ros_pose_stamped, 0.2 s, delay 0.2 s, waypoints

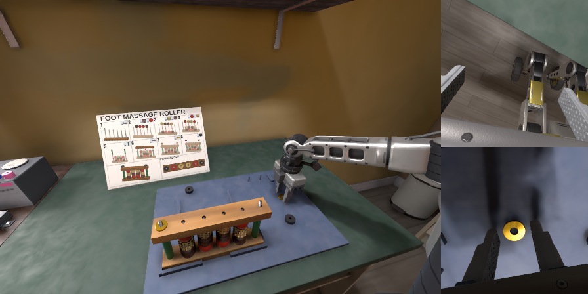R 381 -448 762, 0 1 -100, -97 26 0, 37. L 289 280 1016, 0 0 -100, 0 -100 0, 110. Base. Camera 119 -43 1216, 76 -41 -51, -48 -88 0
right_pose: {position: {x: 0.3808, y: -0.4480, z: 0.7623}, orientation: {x: -0.609, y: 0.794, z: 0.002, w: 0.001}}
right_gripper: {position: 0.0366}
left_pose: {position: {x: 0.2894, y: 0.2805, z: 1.0161}, orientation: {x: 1.000, y: 0.000, z: 0.000, w: 0.000}}
left_gripper: {position: 0.1100}
base: {forward: 0.0000, left: 0.0000, turn_left: 0.000}

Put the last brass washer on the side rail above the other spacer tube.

right_pose: {position: {x: 0.3802, y: -0.4478, z: 0.7597}, orientation: {x: -0.608, y: 0.794, z: 0.000, w: 0.002}}
right_gripper: {position: 0.0196}
left_pose: {position: {x: 0.2890, y: 0.2810, z: 1.0161}, orientation: {x: 1.000, y: 0.000, z: 0.000, w: 0.000}}
base: {forward: 0.0000, left: 0.0000, turn_left: -0.001}
